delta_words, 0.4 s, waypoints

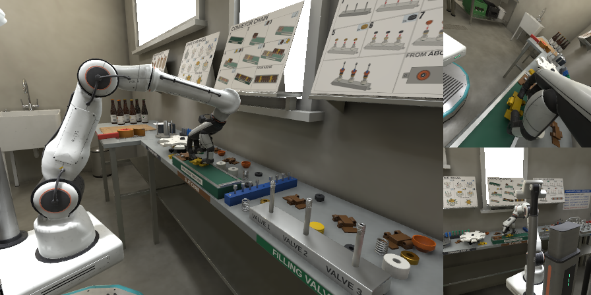R -87 313 944, -1 100 0, -71 0 70, 21, tips 24 38 154, 24 96 156, 9 64 89, -15 61 79, -31 60 72. Base. Camera 364, 0 25 97, 100 -1 0

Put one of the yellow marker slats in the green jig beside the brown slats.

R down 8 tipaway 0 close 15t501508497i501491497m500500500r500501500l501500500
